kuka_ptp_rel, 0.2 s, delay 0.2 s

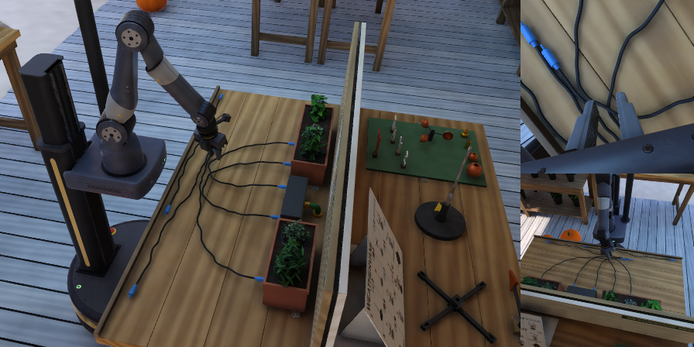R joints -9 23 118 23 34 -80, 378 98 83, 9 23 -97, 94 -33 0, 24. Torso joints 498. Base. Camera 781 -1210 1222, -13 73 -67, 98 20 3

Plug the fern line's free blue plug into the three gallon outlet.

PTP_REL {A1 -6.41, A2 1.94, A3 -0.09, A4 1.44, A5 -1.73, A6 -1.59}
